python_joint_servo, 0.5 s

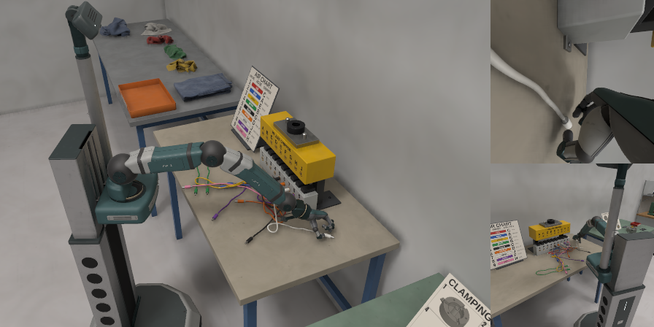R joints 1 73 62 -10 -58, 846 -32 833, 47 -52 -71, 74 67 0, 17, tips 17 25 106, 17 69 107, 7 44 74. Torso joints 669. Base. Camera 516 -1315 2060, 0 83 -56, 100 0 -1
arm.servo_j([0.014, 1.270, 1.088, -0.182, -1.020])
arm.gripper.move(0.017)
arm.move_thumb(0.017, 0.025, 0.106)
arm.move_index(0.017, 0.069, 0.107)
arm.move_middle(0.007, 0.044, 0.074)
torso.move(0.669)
base.move(0.000, 0.000, 0.000)

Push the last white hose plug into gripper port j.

arm.servo_j([0.014, 1.305, 1.057, -0.185, -1.021])
arm.move_index(0.017, 0.070, 0.107)
arm.move_middle(0.006, 0.044, 0.075)
